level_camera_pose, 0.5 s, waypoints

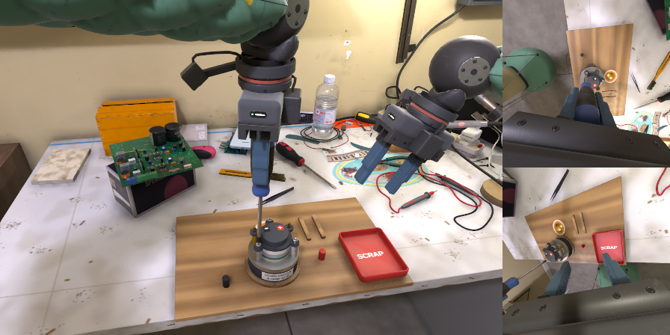R 218 338 464, -42 91 -7, 89 42 16, 60. L 17 263 391, 0 100 0, 15 1 99, 29. Camera 1261, 0 56 83, 100 -1 0
R554585366458591493589542516060 L504566348500600500515501599029

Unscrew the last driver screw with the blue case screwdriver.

L504566347499600500596501528000
